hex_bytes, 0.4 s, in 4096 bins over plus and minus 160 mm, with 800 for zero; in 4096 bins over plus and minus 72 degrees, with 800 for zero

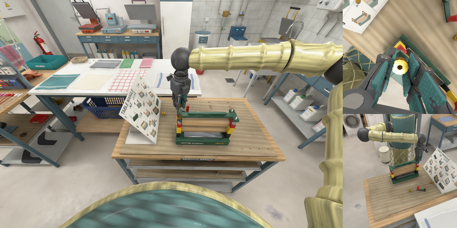R 42 421 490, 0 100 1, 89 -1 45, 22. Base. Camera 686, 0 71 70, 100 0 0

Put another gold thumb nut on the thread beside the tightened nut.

80A802883800800800D6E800800800
